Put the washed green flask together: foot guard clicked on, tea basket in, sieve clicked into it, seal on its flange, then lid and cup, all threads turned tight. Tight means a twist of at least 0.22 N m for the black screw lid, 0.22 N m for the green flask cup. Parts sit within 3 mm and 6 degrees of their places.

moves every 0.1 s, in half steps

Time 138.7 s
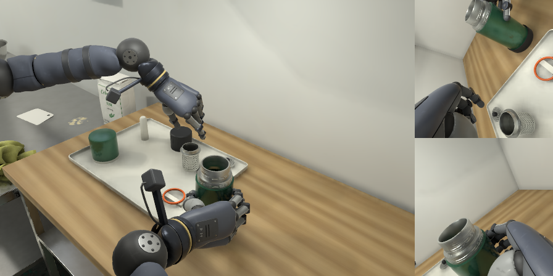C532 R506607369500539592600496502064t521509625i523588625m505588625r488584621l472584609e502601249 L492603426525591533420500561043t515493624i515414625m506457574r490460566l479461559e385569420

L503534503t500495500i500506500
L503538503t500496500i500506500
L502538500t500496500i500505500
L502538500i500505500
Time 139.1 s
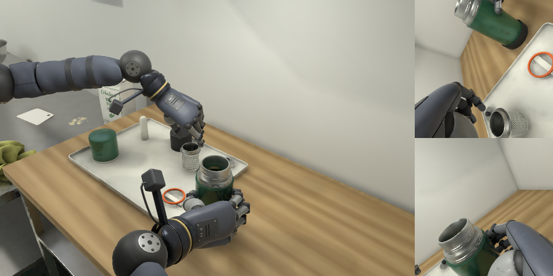C532 R506607369500539592600496502064t521509625i523588625m505588625r488584621l472584609e502601249 L492611426525591533420500561033t515487624i515422625m506457574r490460566l479461559e385572419

L501530502t500496500i500505500
L502520500t500496500i500504500
L502510500t500496500i500504500
Lt500496500i500504500
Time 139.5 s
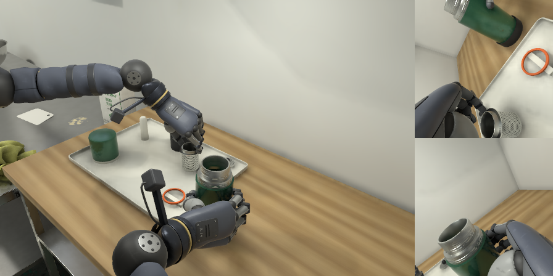C532 R506607369500539592600496502064t521509625i523588625m505588625r488584621l472584609e502601249 L492615426525591533421500561027t515484624i515427625m506457574r490460566l479461559e385573418

Lt500501500i500504500
Lt500497500i500503500
Lt501491499i501508499m500500498r500499498l500499498
Lt501484497i502512497m500500497r500500497l501500497
L501498502i502513497m500500497l501500497
L502480500t501484498i502515497m500500497r500500497l501500497
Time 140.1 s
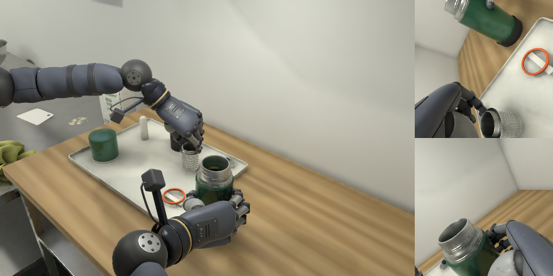C532 R506607370500539592600496502064t521509625i523588625m505588625r488584621l472584609e502601249 L492615426525591533420500561024t515481624i516428625m506457572r490460563l479461557e385573418

L502456499t500490499i500511498m500500497r500500497
L502430492t500494500i500507499m500500497l500500498
L504414484m500500497r500500497l500499498
L509406473500504500500t500493499m500500497e514464516
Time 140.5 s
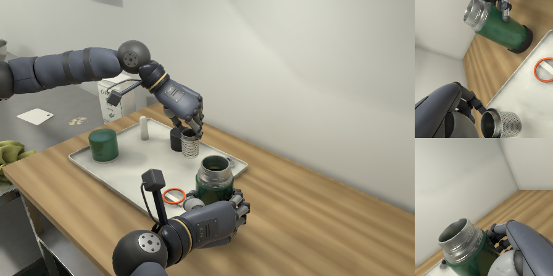C532 R506607370500539592600496502064t521509625i523588625m505588625r488584621l472584609e502601249 L493604425525591533420500561024t515482625i515428625m506457568r490460561l479461554e386569420

L512404460500508500500r500499498
L516410446500510500500
L518418437500510502500m500499499r500499499l500499500
L522424429500508502500
